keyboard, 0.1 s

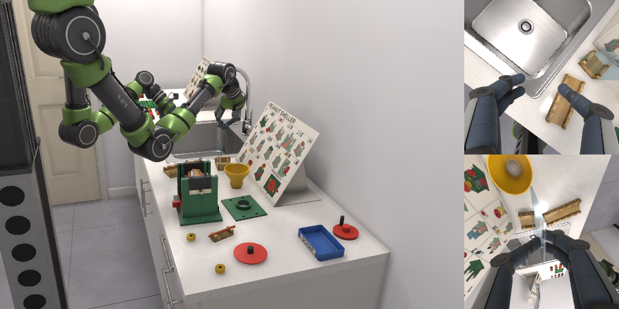R -14 473 1391, -24 90 36, -95 -14 -28, 0, tips 0 -7 144, 12 7 147, -12 7 146. L -221 559 1576, 31 91 29, 79 -7 -60, 52, tips 0 35 145, 12 -34 147, -12 -34 147. Base. Camera 709, 1 39 92, 100 -3 0

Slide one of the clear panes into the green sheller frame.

R> a5 r8 s26 L> x1
